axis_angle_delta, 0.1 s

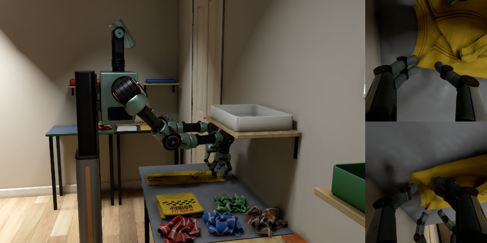R 589 -48 804, -1 27 -96, -97 23 7, 31, tips 0 -25 145, 12 24 147, -12 24 147. L 603 79 804, 0 -24 -97, -100 3 -1, 31, tips 0 25 145, 12 -23 147, -12 -23 147. Base. Camera -44 -1657 1413, 25 95 -18, 97 -25 1

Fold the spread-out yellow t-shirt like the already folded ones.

right position: 0.1 0.0 -0.4; rotation: 0.18 0.49 -0.85 0.1; thumb: 0.0 0.0 0.0; index: 0.0 -0.1 0.0; middle: 0.0 0.0 0.0
left position: 0.0 -0.1 -0.3; rotation: -0.10 0.47 0.88 0.1; gripper: 3.1; thumb: 0.0 0.0 0.0; index: 0.0 0.0 0.0; middle: 0.0 0.0 0.0
base: 0.0 0.0 0.0
